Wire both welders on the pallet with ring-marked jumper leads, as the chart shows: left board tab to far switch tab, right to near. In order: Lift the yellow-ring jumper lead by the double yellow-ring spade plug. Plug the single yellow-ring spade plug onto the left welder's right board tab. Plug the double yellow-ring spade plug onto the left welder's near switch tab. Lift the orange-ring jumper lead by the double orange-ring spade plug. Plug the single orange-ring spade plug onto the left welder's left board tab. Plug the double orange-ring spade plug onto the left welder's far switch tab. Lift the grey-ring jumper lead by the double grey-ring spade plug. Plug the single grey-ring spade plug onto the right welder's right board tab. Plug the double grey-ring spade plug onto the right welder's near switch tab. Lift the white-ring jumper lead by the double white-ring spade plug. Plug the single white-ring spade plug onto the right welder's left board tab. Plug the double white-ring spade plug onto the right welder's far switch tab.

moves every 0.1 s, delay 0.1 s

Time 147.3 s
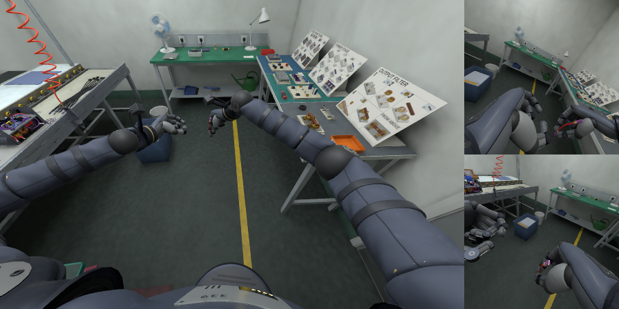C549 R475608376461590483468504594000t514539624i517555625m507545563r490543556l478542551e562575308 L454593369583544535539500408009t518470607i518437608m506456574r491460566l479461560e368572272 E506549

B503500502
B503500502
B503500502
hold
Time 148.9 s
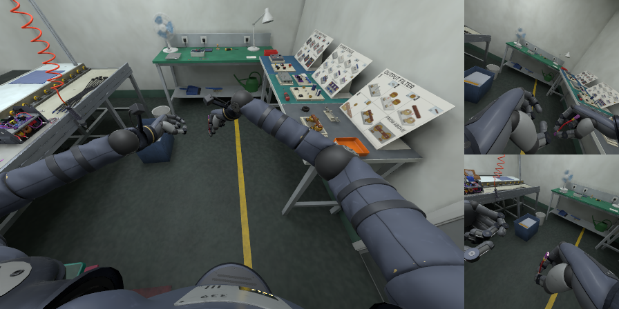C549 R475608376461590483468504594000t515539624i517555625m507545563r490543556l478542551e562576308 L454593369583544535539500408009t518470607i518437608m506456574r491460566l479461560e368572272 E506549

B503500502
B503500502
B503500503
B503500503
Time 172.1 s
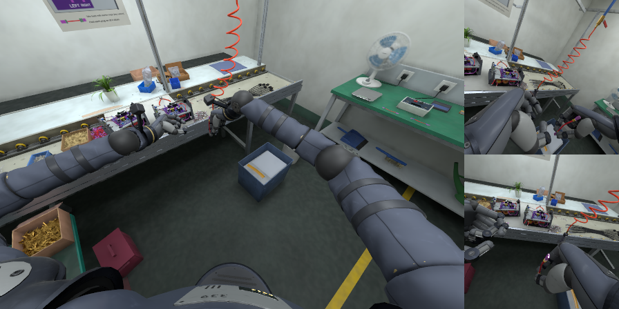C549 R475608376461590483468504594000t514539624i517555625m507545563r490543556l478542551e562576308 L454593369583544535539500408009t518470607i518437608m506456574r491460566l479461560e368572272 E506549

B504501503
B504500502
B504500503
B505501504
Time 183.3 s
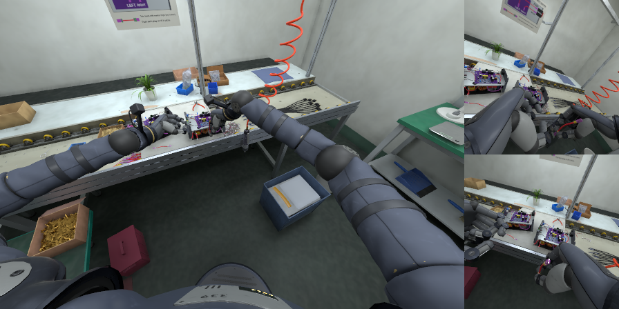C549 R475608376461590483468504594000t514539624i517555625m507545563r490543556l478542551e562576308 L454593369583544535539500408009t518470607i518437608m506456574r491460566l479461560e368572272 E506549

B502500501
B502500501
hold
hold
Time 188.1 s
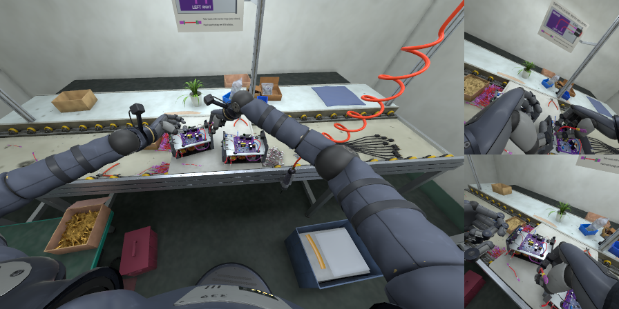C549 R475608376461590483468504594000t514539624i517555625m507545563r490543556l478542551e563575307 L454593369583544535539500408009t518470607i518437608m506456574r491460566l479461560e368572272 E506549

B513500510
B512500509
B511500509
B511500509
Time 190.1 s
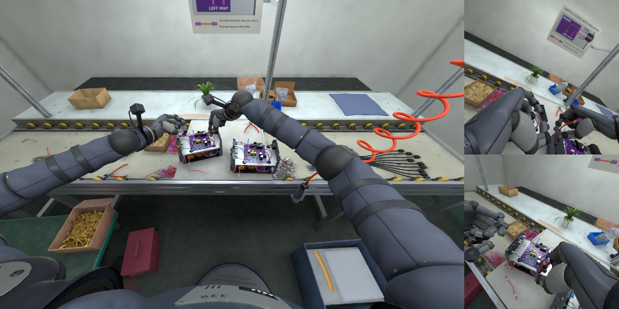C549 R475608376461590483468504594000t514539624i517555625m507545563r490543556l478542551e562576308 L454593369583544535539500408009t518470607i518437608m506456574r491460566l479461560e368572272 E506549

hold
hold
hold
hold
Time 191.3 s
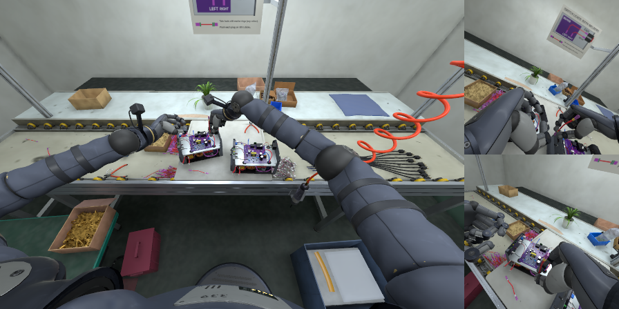C549 R475607376461591483468504595000t514539624i517555625m507545563r490543556l478542551e562576308 L454593369583544535539500408009t518470607i518437608m506456574r491460566l479461560e368572272 E506549

B533500508
B542500510
B550500512
B556501515
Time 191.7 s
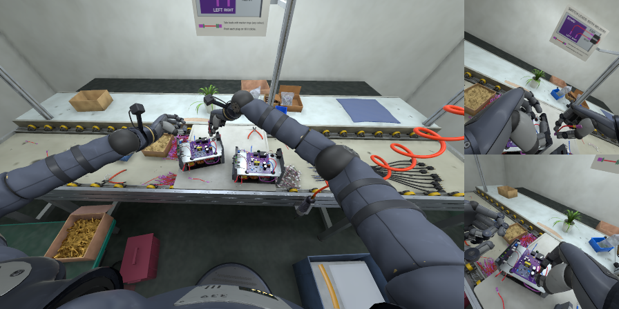C549 R475608376461591483468504595000t514539624i517555625m507545563r490543556l478542551e562576305 L454593369583544535539500408009t518470607i518437608m506456574r491460566l479461560e368572270 E506549

B561501517
B564501516
B566501516
B566501517
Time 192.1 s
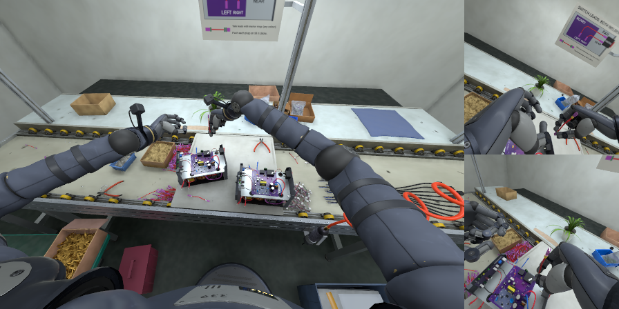C549 R475608376461590483468504595000t514539624i517555625m507545563r490543556l478542551e563576304 L454593369583544535539500408009t518470607i518437608m506456574r491460566l479461560e368572269 E506549

B564501517
B559501516
B554501514
B547501512
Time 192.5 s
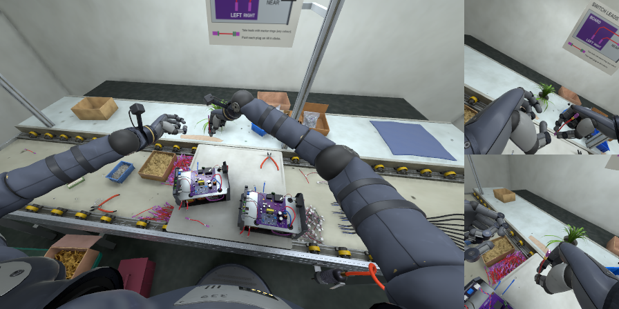C549 R475608376461590482468504594000t514539624i517555625m507545563r490543556l478542551e562575304 L454594369583544535539500408009t518470607i518437608m506456574r491460566l479461560e368572269 E506549

B539500510
B530500506
B520500505
B510500504
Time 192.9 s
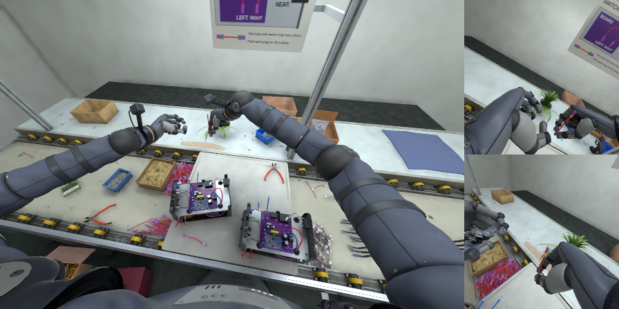C549 R475608375461590482467505594000t514539624i517555625m507545563r490543556l478542551e562575306 L454594369583544535539500408009t518470607i518437608m506456574r491460566l479461560e368572270 E506549

hold
hold
B499500502
B500500503
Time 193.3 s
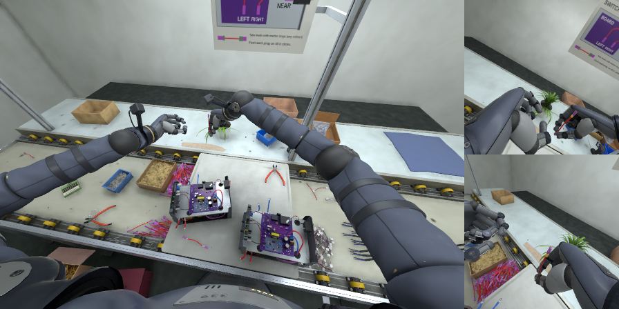C549 R475608376461590483467504594000t514539624i517555625m507545563r490543556l478542551e562576309 L454593369583544535539500408009t518470607i518437608m506456574r491460566l479461560e368572272 E506549

B500500504
B500500504
B500500504
B500500505
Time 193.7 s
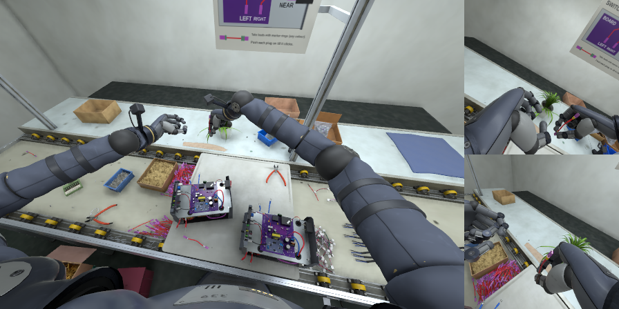C549 R475608376461590483468504594000t514539624i517555625m507545563r490543556l478542551e562575308 L454593369583544535539500408009t518470607i518437608m506456574r491460566l479461560e368572272 E506549

B500500506
B500500506
B500500506
B500500507
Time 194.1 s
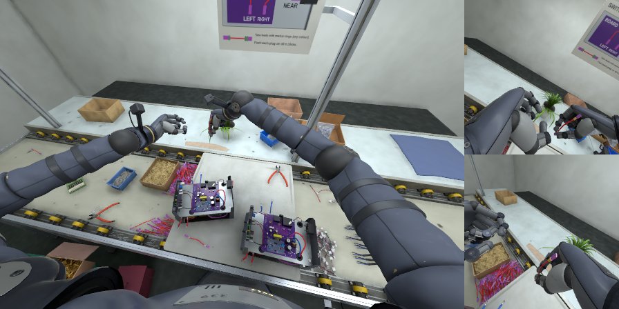C549 R475608376461590483468504594000t514539624i517555625m507545563r490543556l478542551e562576308 L454593369583544535539500408009t518470607i518437608m506456574r491460566l479461560e368572272 E506549

B500500507
B500500507
B500500508
B500500509
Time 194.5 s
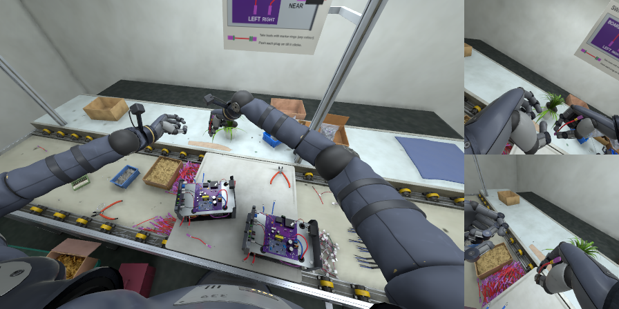C549 R475608376461590483468504594000t514539624i517555625m507545563r490543556l478542551e563576308 L454593369583544535539500408009t518470607i518437608m506456574r491460566l479461560e368572272 E506549

B500500508
B500500508
B500500509
B500500509
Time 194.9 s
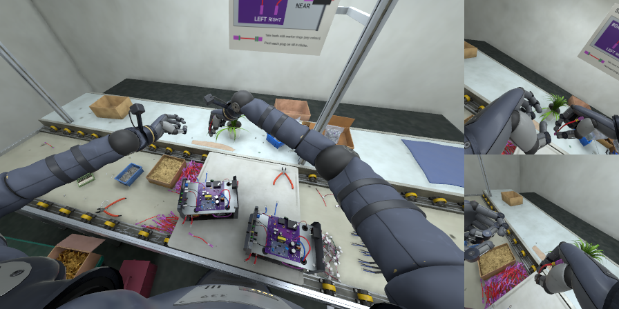C549 R475608376461590483468504594000t514539624i517555625m507545563r490543556l478542551e563576308 L454593369583544535539500408009t518470607i518437608m506456574r491460566l479461560e368572272 E506549

B500500509
B500500509
B500500509
B500500508
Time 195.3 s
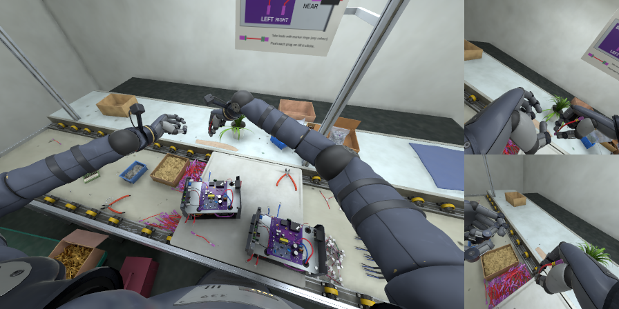C549 R475608376461590483468504594000t514539624i517555625m507545563r490543556l478542551e562576308 L454593369583544535539500408009t518470607i518437608m506456574r491460566l479461560e368572272 E506549

B500500508
B500500508
B500500508
B500500508
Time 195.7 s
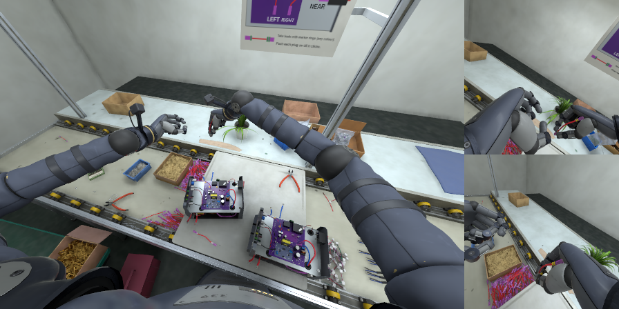C549 R475608376461590483468504594000t514539624i517555625m507545563r490543556l478542551e562576308 L454593369583544535539500408009t518470607i518437608m506456574r491460566l479461560e368572272 E506549

B500500507
B500500506
B500500506
B500500506
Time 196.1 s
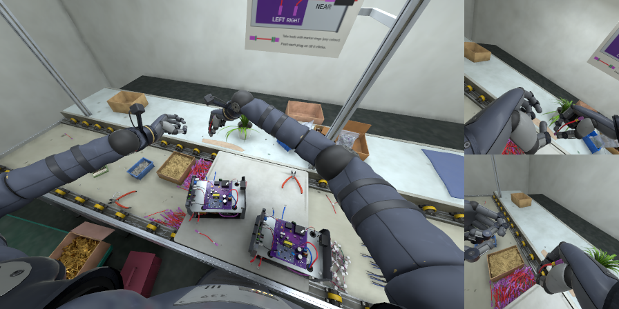C549 R475608376461590483468504594000t514539624i517555625m507545563r490543556l478542551e562576308 L454593369583544535539500408009t518470607i518437608m506456574r491460566l479461560e368572272 E506549

B500500505
B500500505
B500500504
B500500503
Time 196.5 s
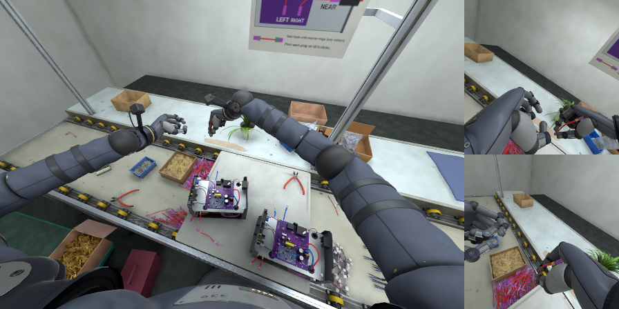C549 R475608376461590483468504594000t514539624i517555625m507545563r490543556l478542551e562576308 L454593369583544535539500408009t518470607i518437608m506456574r491460566l479461560e368572272 E506549

B500500503
hold
hold
B500500501
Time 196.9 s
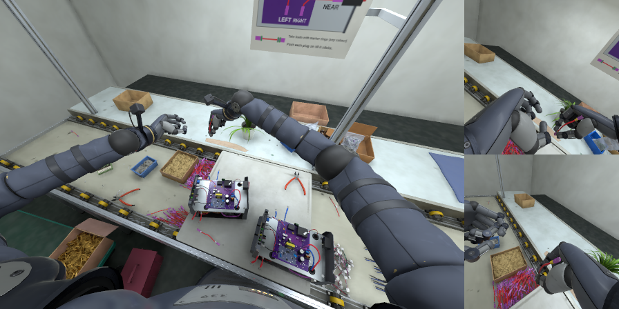C549 R475608376461590483468504594000t514539624i517555625m507545563r490543556l478542551e562576308 L454593369583544535539500408009t518470607i518437608m506456574r491460566l479461560e368572272 E506549

hold
B500500503
B500500505
B500500508
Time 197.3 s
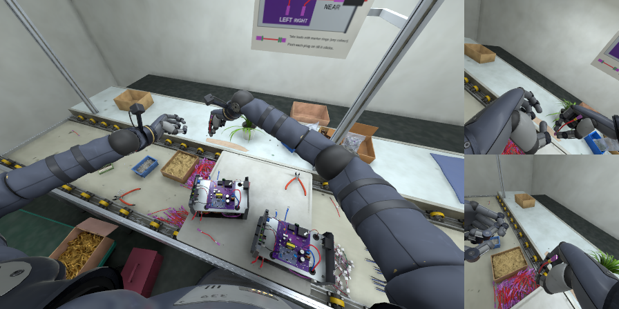C549 R475608376461590483468504594000t514539624i517555625m507545563r490543556l478542551e562576308 L454593369583544535539500408009t518470607i518437608m506456574r491460566l479461560e368572272 E506549

B500500510
B500500513
B500500514
B500500515
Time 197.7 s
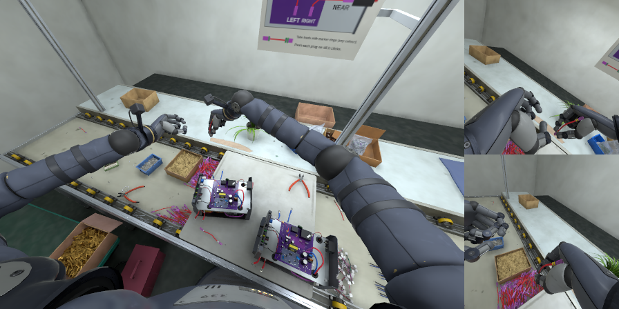C549 R475608376461590483468504594000t514539624i517555625m507545563r490543556l478542551e563576308 L454593369583544535539500408009t518470607i518437608m506456574r491460566l479461560e369572273 E506549

B500500516
B500500517
B500500516
B500500516
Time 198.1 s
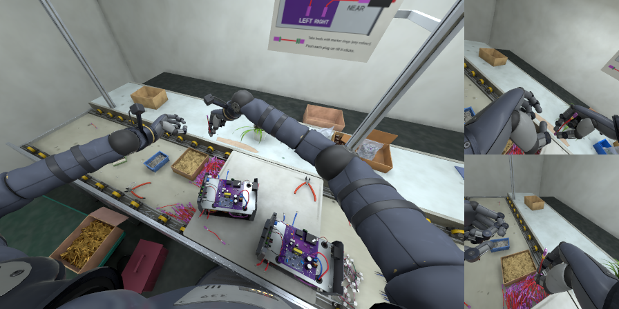C549 R475608376461590483468504594000t514539624i517555625m507545563r490543556l478542551e563576308 L454593369583544535539500408009t518470607i518437608m506456574r491460566l479461560e369572273 E506549

B500500515
B500500514
B500500512
B500500510
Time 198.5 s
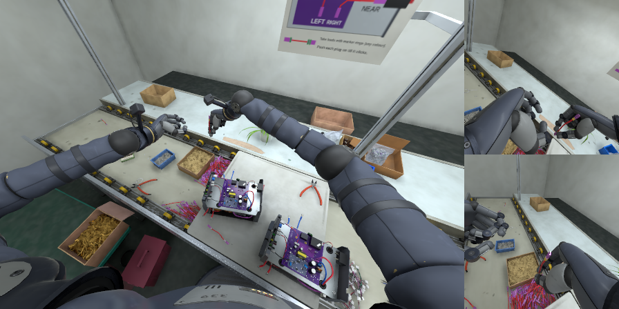C549 R475608376461590483468504594000t514539624i517555625m507545563r490543556l478542551e562576308 L454593369583544535539500408009t518470607i518437608m506456574r491460566l479461560e368572272 E506549

B500500507
B500500505
hold
B500500502
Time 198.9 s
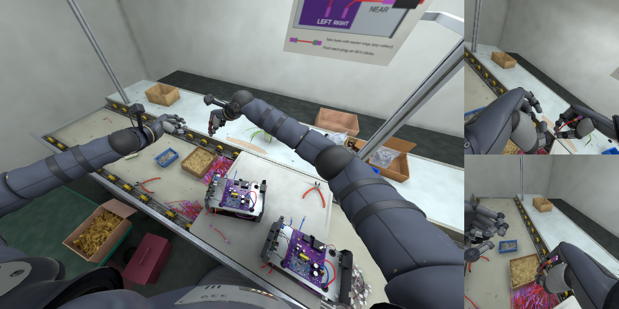C549 R475608376461590483468504594000t514539624i517555625m507545563r490543556l478542551e562576308 L454593369583544535539500408009t518470607i518437608m506456574r491460566l479461560e368572272 E506549

B500500503
B500500505
B500500508
B500500511
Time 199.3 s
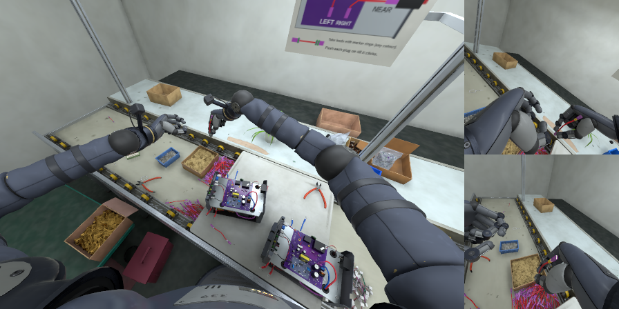C549 R475608376461590483468504594000t514539624i517555625m507545563r490543556l478542551e562575308 L454593369583544535539500408009t518470607i518437608m506456574r491460566l479461560e368572272 E506549

B500500513
B500500514
B500500515
B500500516
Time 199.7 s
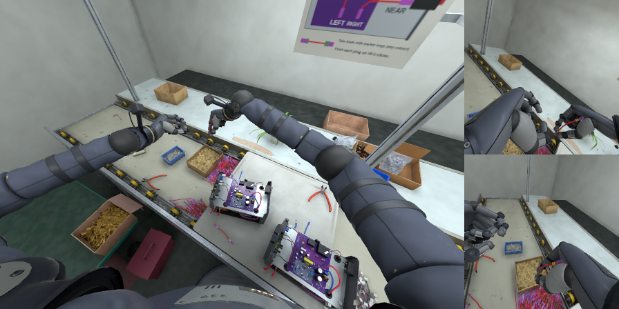C549 R475608376461590483468504594000t514539624i517555625m507545563r490543556l478542551e563576308 L454593369583544535539500408009t518470607i518437608m506456574r491460566l479461560e369572273 E506549

B500500517
B500500517
B500500516
B500500514
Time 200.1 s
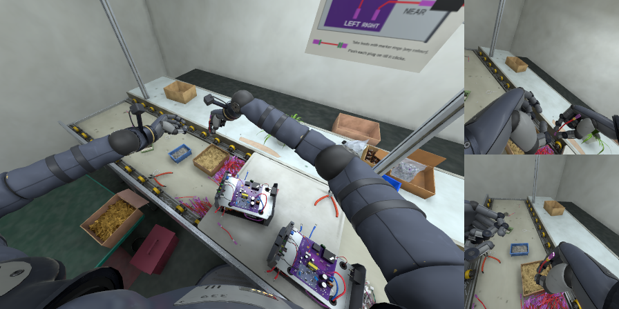C549 R475608376461590483468504594000t514539624i517555625m507545563r490543556l478542551e563576308 L454593369583544535539500408009t518470607i518437608m506456574r491460566l479461560e369572273 E506549

B500500513
B500500512
B500500510
B500500507
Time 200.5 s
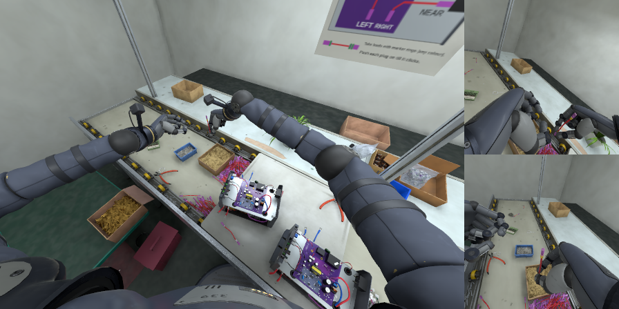C549 R475608376461590483468504594000t514539624i517555625m507545563r490543556l478542551e563575308 L454593369583544535539500408009t518470607i518437608m506456574r491460566l479461560e368572272 E506549

B500500504
hold
B500500501
B500500501
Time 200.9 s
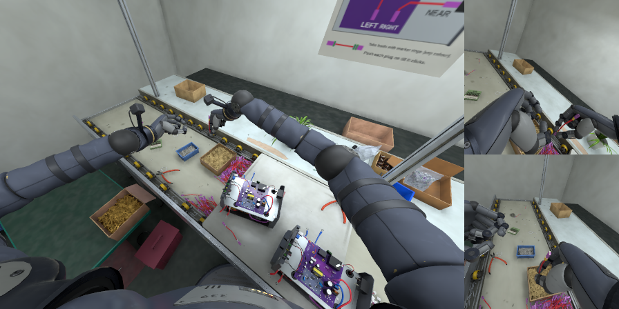C549 R475608376461590483468504594000t514539624i517555625m507545563r490543556l478542551e562576308 L454593369583544535539500408009t518470607i518437608m506456574r491460566l479461560e368572272 E506549

B500500502
B500500503
B500500505
B500500506
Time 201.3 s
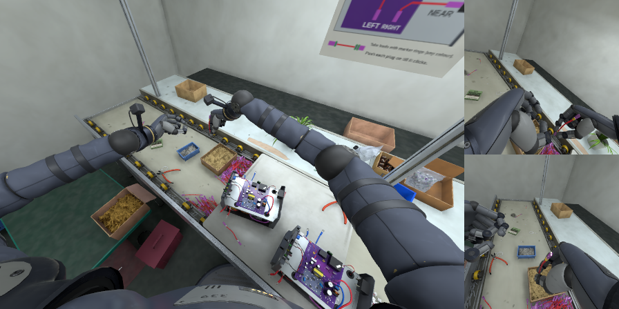C549 R475608376461590483468504594000t514539624i517555625m507545563r490543556l478542551e562575308 L454593369583544535539500408009t518470607i518437608m506456574r491460566l479461560e368572272 E506549

B500500506
B500500506
B500500507
B500500508
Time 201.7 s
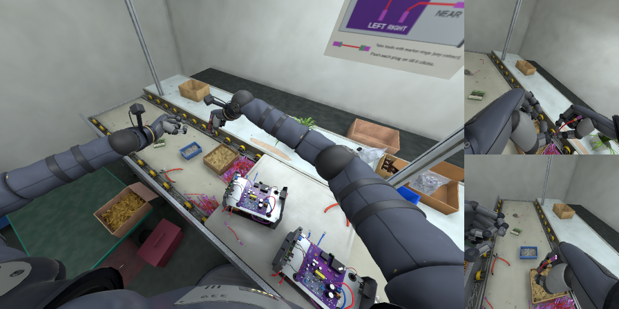C549 R475608376461590483468504594000t514539624i517555625m507545563r490543556l478542551e563576308 L454593369583544535539500408009t518470607i518437608m506456574r491460566l479461560e368572272 E506549

B500500508
B500500508
B500500509
B500500509
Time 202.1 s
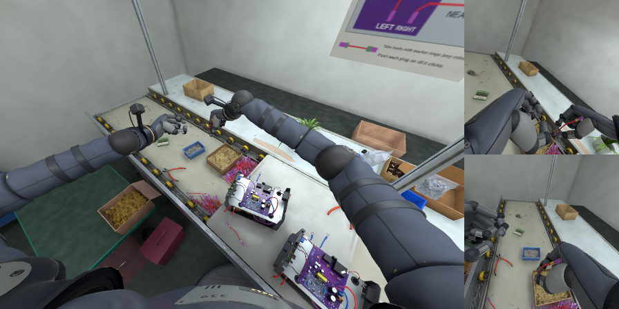C549 R475608376461590483468504594000t514539624i517555625m507545563r490543556l478542551e563576308 L454593369583544535539500408009t518470607i518437608m506456574r491460566l479461560e368572272 E506549

B500500508
B500500508
B500500508
B500500508
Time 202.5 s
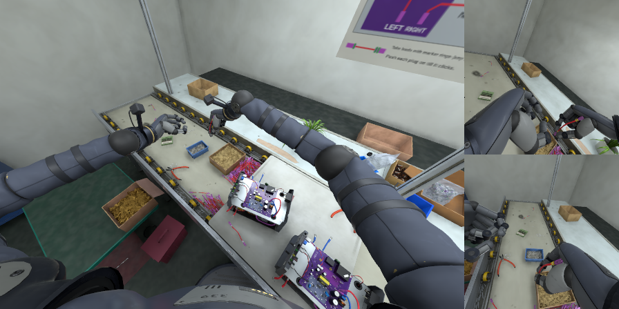C549 R475608376461590483468504594000t514539624i517555625m507545563r490543556l478542551e563576308 L454593369583544535539500408009t518470607i518437608m506456574r491460566l479461560e368572272 E506549

B500500507
B500500506
B500500506
B500500505
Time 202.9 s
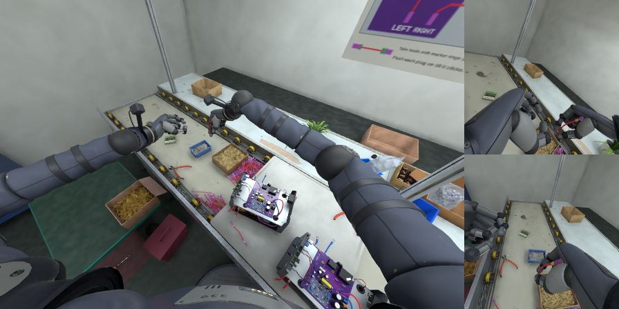C549 R475608376461590483468504594000t514539624i517555625m507545563r490543556l478542551e563576308 L454593369583544535539500408009t518470607i518437608m506456574r491460566l479461560e368572272 E506549

B500500504
B500500503
B500500503
hold
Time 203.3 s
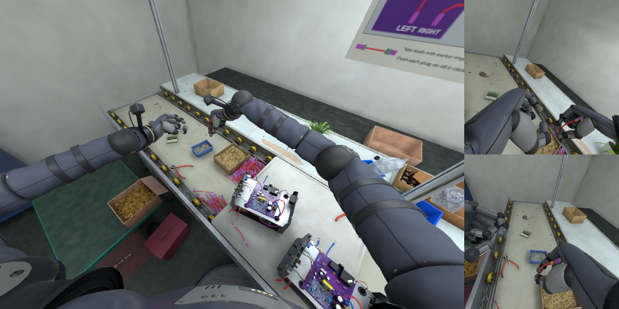C549 R475608376461590483468504594000t514539624i517555625m507545563r490543556l478542551e562576308 L454593369583544535539500408009t518470607i518437608m506456574r491460566l479461560e368572272 E506549

hold
hold
hold
hold
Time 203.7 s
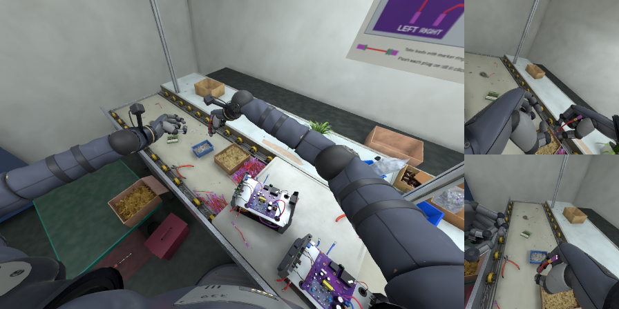C549 R475608376461590483468504594000t514539624i517555625m507545563r490543556l478542551e562576308 L454593369583544535539500408009t518470607i518437608m506456574r491460566l479461560e368572272 E506549

E486508
E462523
E437537
E429542
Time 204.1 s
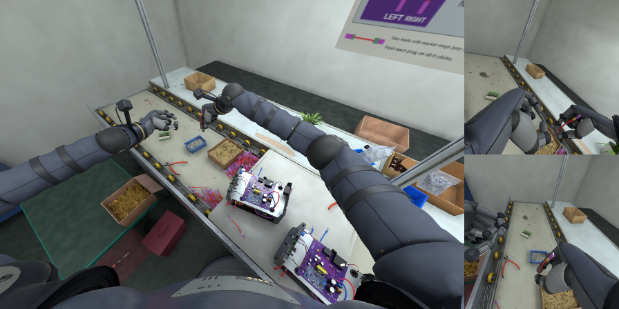C552 R462607374463590479459504591000t514539624i517555625m507545563r490543556l478542551e555574314 L442592365579544542547500412009t518470607i518437608m506456574r491460566l479461560e365571261 E501552

E443533
hold
hold
hold
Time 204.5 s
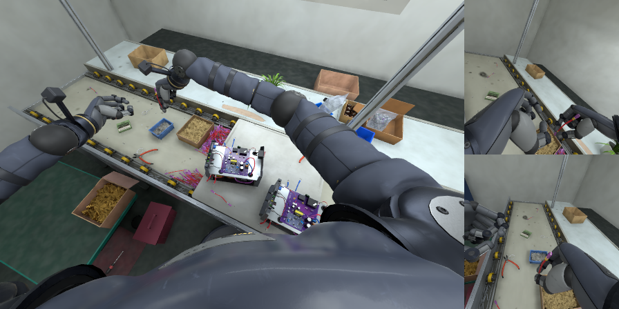C560 R431604364469590471439504580000t514539624i517555625m507545563r490543556l478542551e534572327 L413590351568544559566500425009t518470607i518437608m506456574r491460566l479461560e362569232 E487559

hold
hold
hold
R503500499
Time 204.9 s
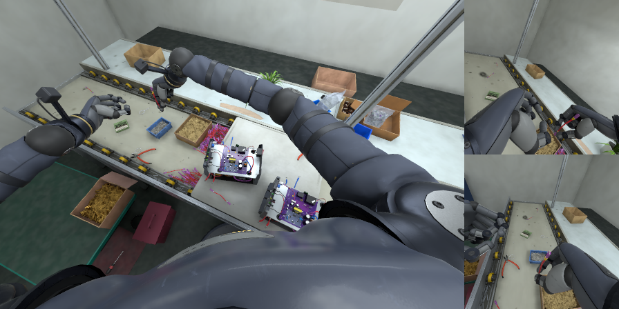C560 R430604364469590471439504579000t514539624i517555625m507545563r490543556l478542551e534572328 L412590350567544560567500425009t518470607i518437608m506456574r491460566l479461560e362569231 E487560

R514504494500497500500
R528508489500493501500 L503501499500500501500
R541510486500491501500 L514505496500500505500
R548511483500489501500 L526510492501500510500
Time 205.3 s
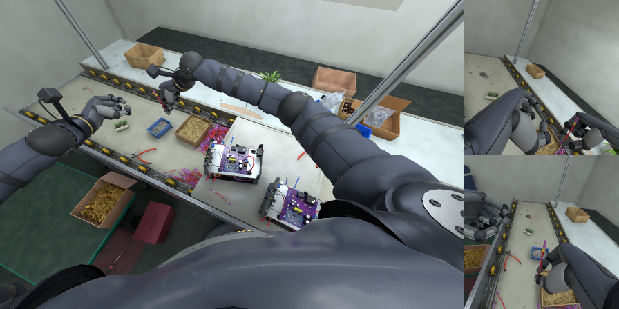C560 R438607360470590469434503575000t514539624i517555625m507545563r490543556l478542551e541575328 L413590350566545560567501425009t518470607i518437608m506456574r491460566l479461560e362569231 E487560

R550512482499488501500 L535515488501501515500
R549513481499488501500 L540518486502501517500
R549513481499489501500e548508489 L542519486502501517500
R549513482499489501500e547505487 L542519486502500517500
